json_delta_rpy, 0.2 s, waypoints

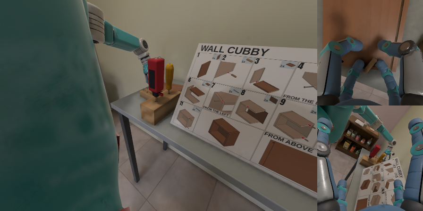R 342 -94 412, -40 91 -7, 90 37 -24, 126, tips 0 -73 123, 72 0 123, 0 72 123, -72 0 123. L 442 650 36, 29 -30 -91, -8 -96 29, 34, tips 0 24 123, 24 0 123, 0 -23 123, -24 0 123. Base. Head 60 33. Camera 121 77 294, 43 73 -54, 86 -51 0

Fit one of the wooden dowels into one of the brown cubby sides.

{"left": {"position": {"x": 3.8, "y": 2.4, "z": 0.5}, "thumb": {"thumb_x": 0.0, "thumb_y": -0.2, "thumb_z": 0.3}, "index": {"index_x": 0.1, "index_y": 0.0, "index_z": 0.0}, "middle": {"middle_x": 0.0, "middle_y": 0.4, "middle_z": -0.6}, "ring": {"ring_x": -0.5, "ring_y": 0.0, "ring_z": 0.4}}, "head": {"pan": -0.1, "tilt": 0.0}}
